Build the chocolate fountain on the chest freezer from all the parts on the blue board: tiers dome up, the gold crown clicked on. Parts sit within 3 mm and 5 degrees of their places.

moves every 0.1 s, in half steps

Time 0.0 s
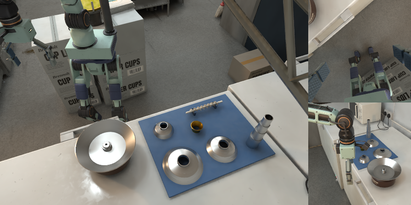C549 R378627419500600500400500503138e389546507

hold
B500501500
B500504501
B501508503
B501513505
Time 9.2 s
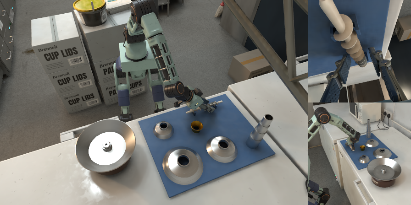C549 R567704427568569525465500594043e487594464

R500500500500500500460
R500500500500500500466
hold
hold
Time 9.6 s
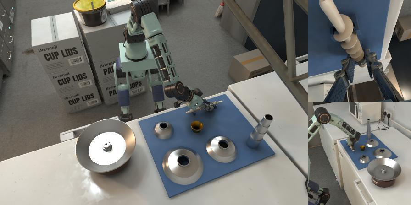C549 R567704427568569525465500594023e487594464

hold
hold
R500480500
R500460500
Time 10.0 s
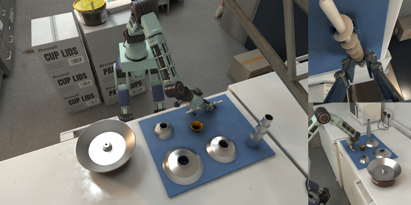C549 R567703427568569525465500594023e487594465

R500440500
R500432500
R499440502
R501456503500498500500
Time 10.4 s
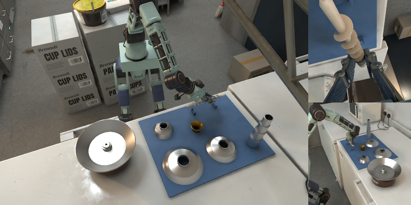C549 R567689427568569525465500594023e486587471

R502478501
hold
R501500498
hold
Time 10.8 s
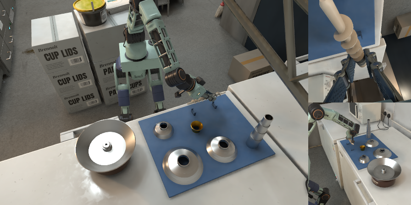C549 R567687427568569526464500593023e486586472

hold
hold
R483494493494496503500
R464486483486490508500
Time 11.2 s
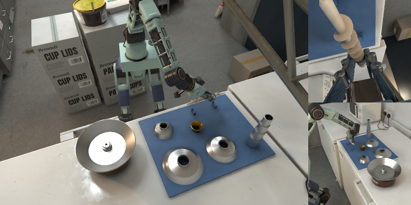C549 R564686426566571525462503593023e486586473

R441478470477482513500
R424474463469476515500
R412468457464472517500
R409468455463472518500
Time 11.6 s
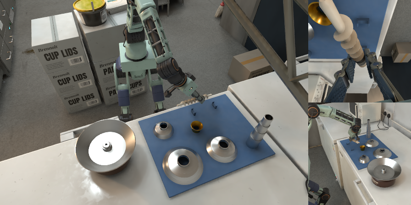C549 R548680417554583517445519582023e483582478

R410470456464472519500
R407468454464470519500
R410468456464472519500
R410468456463472518500
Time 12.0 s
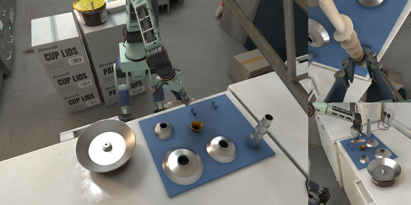C549 R528673407540592502426530561023e479577484

R410468456463472518500
R409468455464472519500
R410468453464472519500
R410466453463472518500
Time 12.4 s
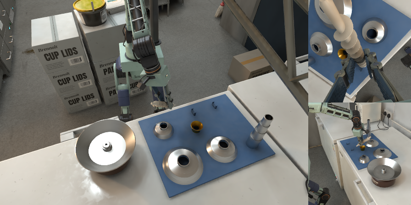C549 R508665397528595484412532534023e475574491

R409466455463472518500
R409466455463472518500
R413468455463472518500
R410466453463472518500
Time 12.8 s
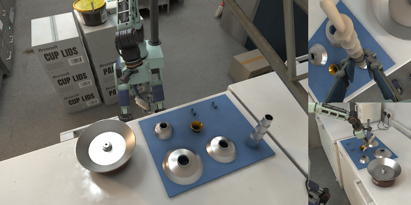C549 R488658387522590463403526505023e470571497

R412466457464474517500
R417468457464474517500
R429474463463474518500
R446484473466474516500
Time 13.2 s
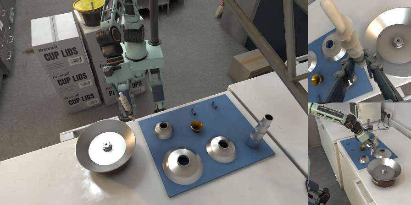C549 R471652378521580444403512480023e466570501

R460490478469476515500
R461496479474480513500
R448504474484488509500
R432514465
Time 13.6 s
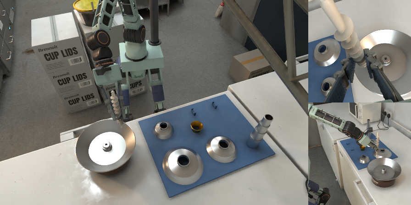C549 R461652373522572435405500468023e462570501

R425528462
R431538464
R445540472
R459538480
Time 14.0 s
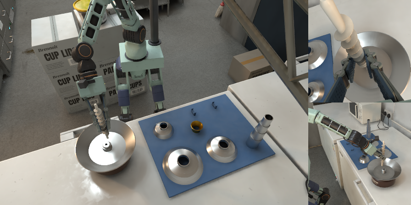C549 R447660365523572435405500468023e454575491

R481522489
R495506497
hold
hold
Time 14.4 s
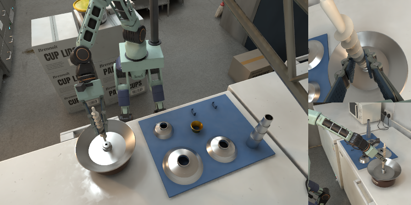C549 R445662365522572434405500468023e452576488

R502504492500498500500
R504506484500494500500
R503510486
R500512496500498500500
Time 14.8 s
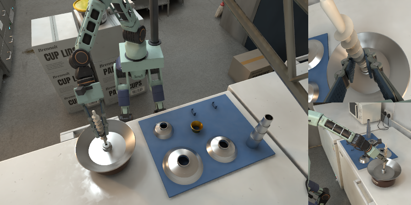C549 R446663362524572435406500465023e451578486

R500510500
R500510500
R500512500
R500514500
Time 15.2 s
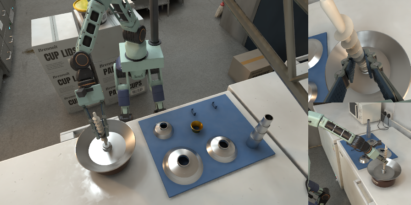C549 R446666362524572435406500465023e451578485

R499520502
R500524500
R500522500
R500514500
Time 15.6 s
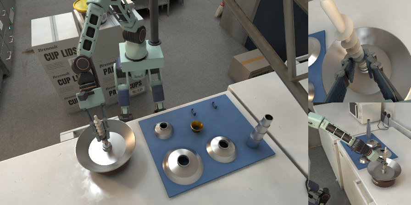C549 R446670362524572435406500465023e449579484

R500506500
R500502500
hold
hold
R500500500500500500527
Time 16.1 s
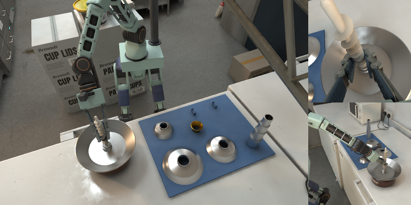C549 R446671362524572435406500465023e449580484

hold
hold
hold
hold
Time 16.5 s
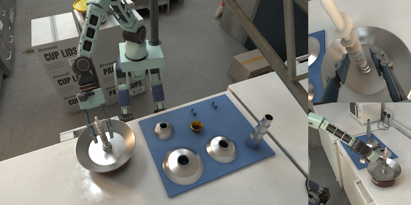C549 R446671362524572435406500465050e449580484

hold
hold
hold
hold
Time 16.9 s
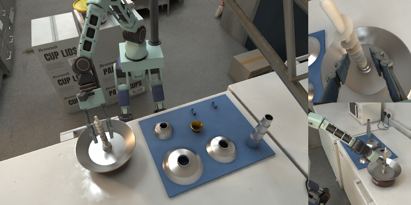C549 R446671362524572435406500465050e449580484

R492492523
R484482550
R479472575
R490470586500498500508
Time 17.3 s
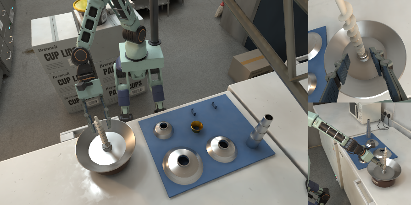C549 R442667374524572435406500465050e450575492

R531478572503496499500
R577492547503492499515
R604504523502490501500
R610508512502492501506
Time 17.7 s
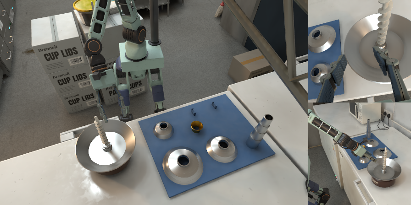C549 R459665384527572437408500460067e457570502

R612508508502492501500
R610510508502490501508
R610510508501490498500
R608508507501492498508
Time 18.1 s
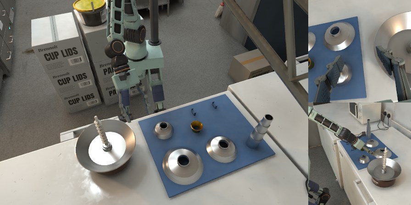C549 R483667385531573439411500455081e462569503

R606508506500492500500
R608508507500492500508
R610508508500492500500
R610508508502492501508
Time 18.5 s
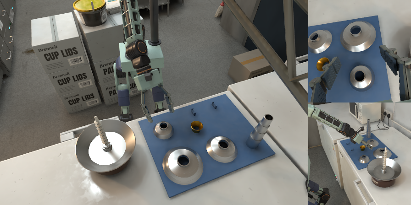C549 R507669387534573441413499450094e467570501

R606508506502492501500
R609508505501492498508
R606506506501492498500
R605506507500492500508
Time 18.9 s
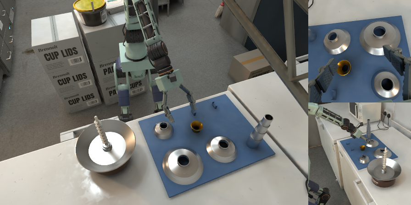C549 R530671388537574444417500445108e474571497

R610506508500492500500
R612508508500492500508
R606508506500492500500
R608508507500492500508
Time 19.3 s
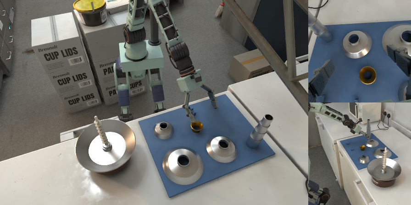C549 R554672390540574447420500440121e486574493

R608510507500490500500
R606510506498490499507
R608514502498490499500
R610520499500490500506
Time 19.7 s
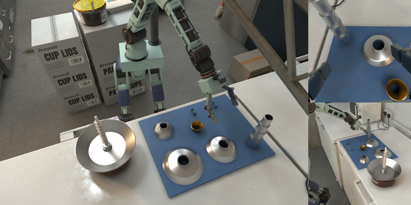C549 R578675391544575450425500434134e500580490

R603530490
R594538483
R571542479499498497500
R539536478
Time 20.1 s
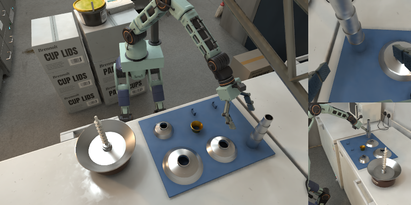C549 R596684388545575451426500433137e514591484

R515522485
R505508496
hold
hold
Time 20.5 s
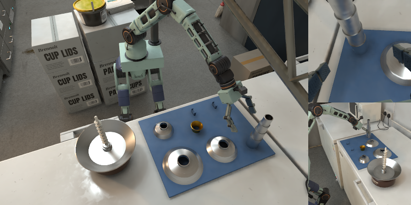C549 R597685386545574451426500432137e516593482

hold
hold
R514514483e520522493
R529530468e534544480
R536542463e534552471
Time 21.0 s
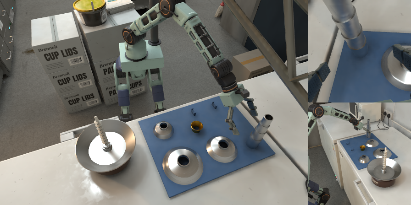C549 R600689383545574451426500432137e519598480

R533534465e527550471
R527526471e521544478
R522524476e517538482
R520522479e514534483
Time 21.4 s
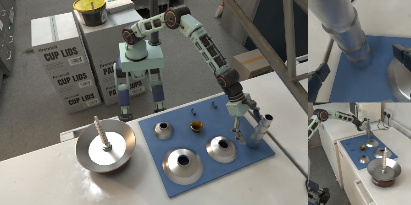C549 R606695377545575451426500432137e524608474

R518518480e513532484
R511512488e508520490
Re502508496
hold
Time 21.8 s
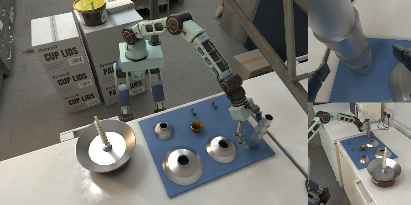C549 R609698374545574451426500432137e526613472

hold
R500498500500500500460
R500500500500500500460
R500500500500500500460
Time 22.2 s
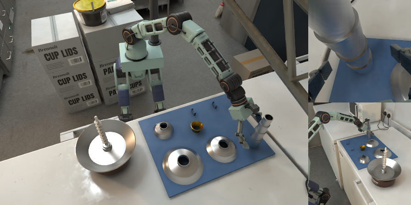C549 R609698374545574451426500432124e526613472

R500500500500500500460
R500500500500500500460
R500500500500500500460
R500500500500500500460
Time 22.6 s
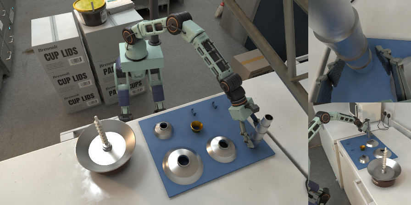C549 R609698374545574451426500432068e526613472

R500500500500500500461
hold
hold
hold
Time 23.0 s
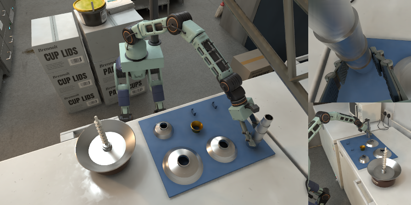C549 R609698374545574451426500432050e526613472

hold
hold
hold
R500480500
R500458500
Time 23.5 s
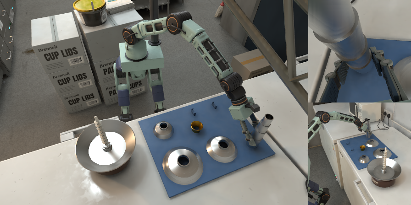C549 R609696374545574451426500432050e526612473

R500432500
R498420499
R500414500
R500418500
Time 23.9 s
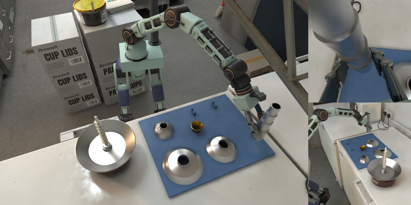C549 R609679374545574451426500432050e524607475

R500436500
R500454500
R500476500
R500490500
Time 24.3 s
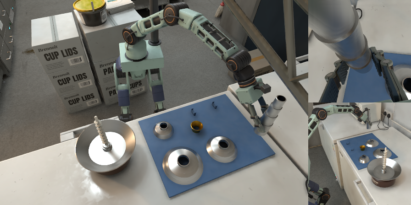C549 R609670374545574451426500432050e523604477

hold
hold
R479492500500504500500
R455482498500508500500
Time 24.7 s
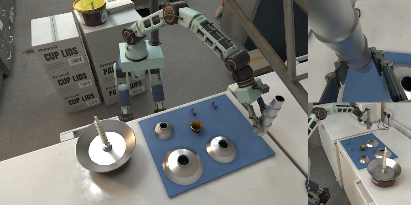C549 R606670374544574450425500434050e522603477

R431470497500512500500
R413464493500514500500
R403462495502516501500
R398460495502516501500
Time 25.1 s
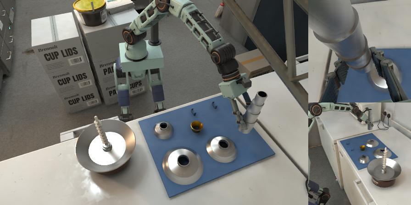C549 R587662372539574445418501442050e514592482

R401462494502516501500
R399462493499518502500
R398460495499518502500
R403462495502516501500
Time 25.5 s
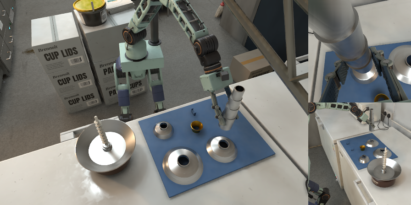C549 R565654371532574441412500453050e505583489

R402462492502516501500
R399462493500516500500
R400462496500518500500
R399462493502518501500
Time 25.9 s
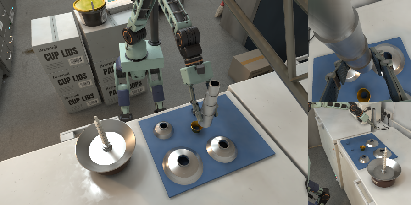C549 R543646369524574437406501465050e497577494

R401462494502516501500
R404462493499516502500e478484520
R399460493499518502500e480486521
R404462496500516500500e478488515
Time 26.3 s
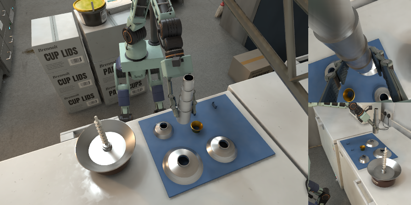C549 R521637368516574435403500477050e491574498

R399460493500516500500e474490513
R401462494500516500500
R401462494500518500500
R403462495500518500500
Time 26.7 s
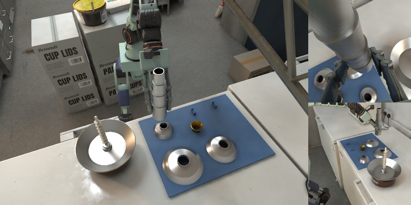C549 R500629366508574433401501489050e485572500

R403460495499516502500
R399460493499516502500
R404462493500518500500
R403464495500518500500
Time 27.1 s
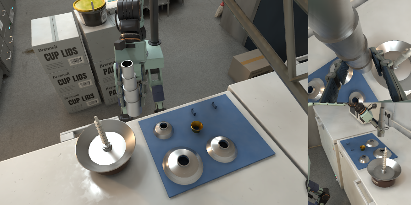C549 R478621364499574433400501502050e481571500

R403470495500518500500
R403480495500518500500
R402496492499512502500
R405510494
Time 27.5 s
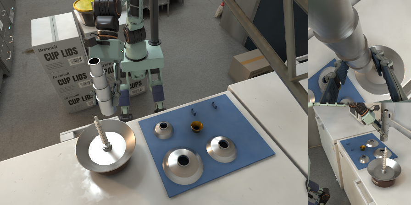C549 R457618363492574434401500512050e478572496

R419516494
R443518496
R473512499
hold
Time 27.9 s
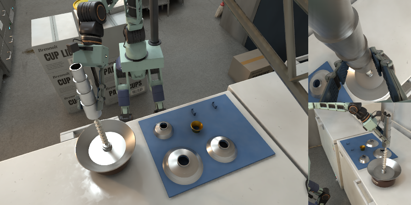C549 R446622362492574433401500512050e475573494

hold
hold
R502518501
R502538501
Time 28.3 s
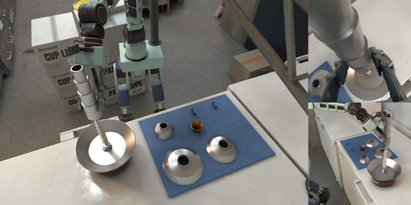C549 R446624362492574433401500512050e475573494

R502550501
R502554501
R499558502
R500560500
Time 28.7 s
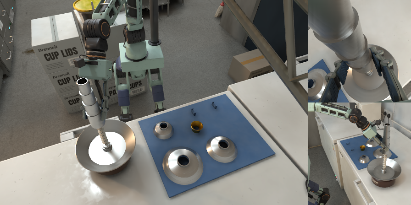C549 R446637362492574433401500512050e475573493

R500560500
R499564502
R499568502
R500570500e504508480
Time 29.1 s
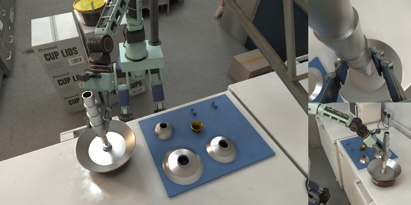C549 R446651362492574433401500512050e475574491

R500580500
R500586500
R499578502
R501560503
